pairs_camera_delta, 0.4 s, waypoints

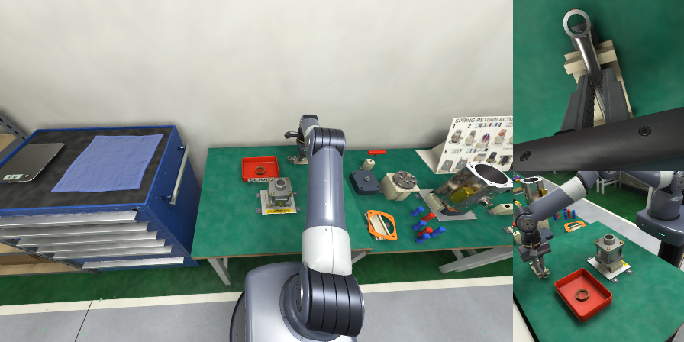R 233 -71 1008, 0 64 77, -3 -77 64, 12. Base. Head -3 50. Camera 753, 0 -64 -77

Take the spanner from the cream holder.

position x=-10 y=-30 z=-67 rotation rx=+0.0 ry=-3.3 rz=-3.9 grip=-12 | base forward=+0 left=+0 turn_left=+0.0 | head pan=+0.1 tilt=-0.1
